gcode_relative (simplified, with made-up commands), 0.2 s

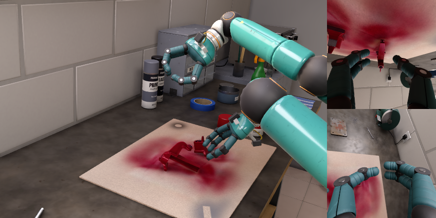R 665 0 293, 44 66 -60, 85 -10 51, 9, tips 0 -13 130, 12 12 130, -12 13 131. L 542 -66 79, 61 31 -73, -45 89 0, 50, tips 0 34 145, 12 -33 147, -12 -33 147. Camera 213 851 557, 45 -82 -35, -86 -50 7

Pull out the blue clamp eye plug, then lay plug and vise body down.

T1 G91 G1 X0.0 Y0.0 Z0.0 A0.0 B0.0 C0.0 S9.3
T2 G91 G1 X15.0 Y8.0 Z-15.5 A-0.3 B0.3 C-1.2 S40.2
T2 M100 (thumb) 0.0 -2.0 0.5
T2 M100 (index) 0.0 2.9 0.0
T2 M100 (middle) 0.0 2.4 0.0
